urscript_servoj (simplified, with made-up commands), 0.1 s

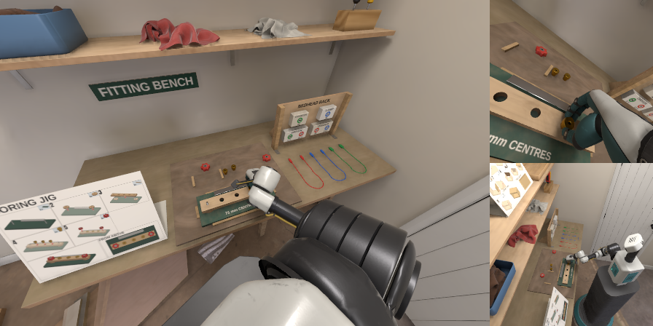R joints -20 34 126 3 -74 51, 350 -372 85, 3 0 -100, 87 -49 3, 17, tips 16 29 124, 24 61 125, 6 62 125, -10 42 56, -22 42 51. Torso joints 446. Base. Head -42 46. Camera 49 -59 699, 51 -46 -72, -68 -74 0
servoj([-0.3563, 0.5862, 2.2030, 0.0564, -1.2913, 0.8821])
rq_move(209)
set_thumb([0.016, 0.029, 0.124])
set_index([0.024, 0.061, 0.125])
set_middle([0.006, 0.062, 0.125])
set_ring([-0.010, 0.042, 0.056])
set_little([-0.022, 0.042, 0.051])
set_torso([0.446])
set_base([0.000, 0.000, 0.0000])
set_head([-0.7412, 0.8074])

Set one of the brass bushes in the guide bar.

servoj([-0.3533, 0.5841, 2.2028, 0.0563, -1.2934, 0.8796])
rq_move(245)
set_thumb([0.016, 0.033, 0.123])
set_index([0.023, 0.059, 0.125])
set_middle([0.006, 0.061, 0.125])
set_ring([-0.011, 0.042, 0.056])
set_little([-0.021, 0.042, 0.051])
set_base([0.000, 0.000, 0.0001])
